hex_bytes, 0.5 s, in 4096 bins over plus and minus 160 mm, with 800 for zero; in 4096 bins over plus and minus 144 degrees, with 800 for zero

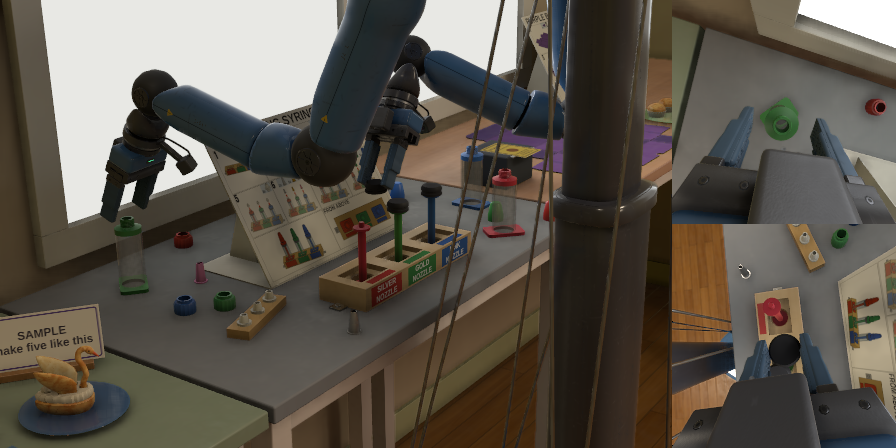R 52 512 1710, -29 85 -45, -82 1 57, 37. L -379 545 1710, -35 91 21, 52 0 86, 69. Base. Camera 1554, -1 33 95, 100 3 0

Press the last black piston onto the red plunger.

9F775FA8C81180C7DDB7B80080080080080080043B800800800
